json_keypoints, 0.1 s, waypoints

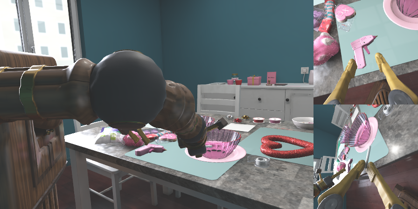R 542 111 897, 27 81 -52, 7 -55 -83, 5. L 370 416 837, 46 36 -81, 67 -74 6, 50. Camera 368 -593 1152, 8 98 -16, 99 -9 -5
{"right": {"points": [509.9, 13.2, 959.6, 541.1, 117.6, 907.8, 542.9, 103.7, 886.9]}, "left": {"points": [314.3, 372.6, 934.1, 393.7, 389.7, 839.1, 346.6, 441.3, 834.9]}}

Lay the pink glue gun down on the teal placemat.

{"right": {"points": [510.5, 13.3, 960.0, 541.9, 116.1, 905.6, 543.3, 104.9, 889.1]}, "left": {"points": [301.4, 382.9, 914.3, 378.1, 406.5, 818.5, 330.1, 457.4, 818.2]}}
